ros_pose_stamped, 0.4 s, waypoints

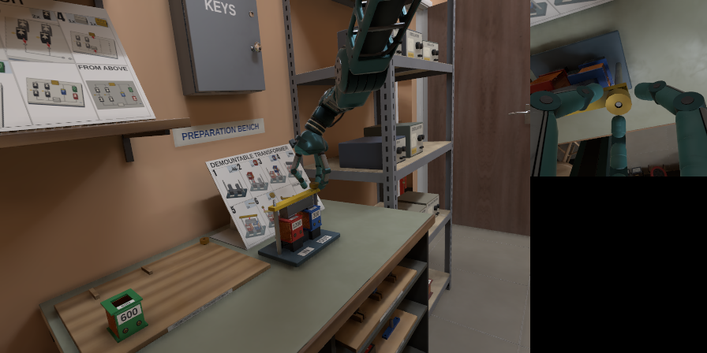R 478 -381 991, 0 0 -100, -76 -65 0, 42, tips 0 -29 152, 26 15 153, -25 15 152. Base. Camera 30 383 1203, 63 -75 -20, -78 -62 -11
pose: {position: {x: 0.4784, y: -0.3810, z: 0.9912}, orientation: {x: -0.908, y: 0.419, z: 0.000, w: 0.000}}
gripper: {position: 0.0421}
thumb: {thumb_x: 0.0000, thumb_y: -0.0291, thumb_z: 0.1521}
index: {index_x: 0.0256, index_y: 0.0148, index_z: 0.1526}
middle: {middle_x: -0.0254, middle_y: 0.0147, middle_z: 0.1520}
base: {forward: 0.0000, left: 0.0000, turn_left: 0.000}

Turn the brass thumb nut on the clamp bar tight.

pose: {position: {x: 0.4790, y: -0.3814, z: 0.9907}, orientation: {x: -0.904, y: 0.427, z: 0.001, w: 0.001}}
gripper: {position: 0.0297}
thumb: {thumb_x: 0.0000, thumb_y: -0.0222, thumb_z: 0.1531}
index: {index_x: 0.0176, index_y: 0.0100, index_z: 0.1527}
middle: {middle_x: -0.0206, middle_y: 0.0116, middle_z: 0.1531}
